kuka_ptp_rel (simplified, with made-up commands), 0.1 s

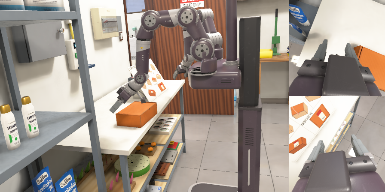R joints 50 27 46 106 0 -44 0, 335 -513 928, 45 -54 -71, -76 -65 0, 85. L joints 9 22 56 94 1 -37 0, 509 260 929, 70 11 -71, 16 -99 0, 56. Torso joints 780. Base. Camera -119 1416 1339, 35 -90 -27, -94 -34 -9

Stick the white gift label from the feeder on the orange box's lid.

R: PTP_REL {A1 -0.01, A2 0.05, A3 -0.02, A4 -0.05, A5 0.01, A6 0.04, A7 0.00}
L: PTP_REL {A1 -0.04, A2 0.03, A3 -0.02, A4 -0.03, A5 0.06, A6 0.03, A7 -0.03}
SET_base({forward 7.1, left -21.5, turn_left 0.06})
